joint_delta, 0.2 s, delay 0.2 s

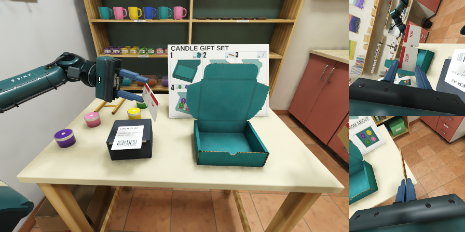R joints 101 63 -85 127 -114 76 61, 489 -220 125, 68 7 -73, 11 -99 0, 2. L joints 82 82 -72 96 -17 69 -156, 438 282 200, 18 -96 -21, -19 18 -97, 43. Torso joints 240. Base. Head 25 32. Camera 110 37 369, 77 35 -53, 42 -91 0

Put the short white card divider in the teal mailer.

R500500500501500500500499 L500500500500500501500490 B515437593
